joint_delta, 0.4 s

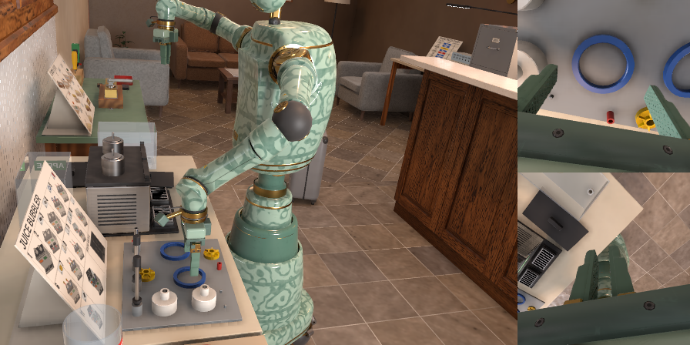R joints 122 80 -99 119 -123 129 -151, 359 -383 431, 0 1 -100, -57 -82 0, 14. L joints 68 73 -106 94 91 -57 44, 357 457 70, 0 0 -100, 1 -100 0, 102. Torso joints 375. Base. Camera 528 1486 762, -28 -88 -38, -96 26 10

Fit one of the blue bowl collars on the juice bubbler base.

L495496500491499507495500 B500500500
